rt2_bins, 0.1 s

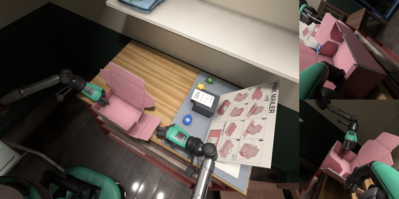R 474 -394 942, 12 41 -90, 25 87 43, 34, tips 15 22 125, 24 71 125, 6 71 125, -10 40 66, -21 39 60. L 573 -11 887, 33 -14 -93, 24 97 -5, 3, tips 13 -44 121, 23 -62 124, 5 -63 123, -10 -43 56, -22 -41 51. Base. Camera 250 -365 1640, 49 12 -87, 33 -94 6

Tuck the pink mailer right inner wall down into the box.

0 131 136 123 139 125 129 165 128 128 128 128 128 128 128 128 128 128 128 128 128 128 128 128 128 128 128 128 128 254 128 128 128 128 128 128 128 128 128 128 128 128 128 128 128 128 128 128
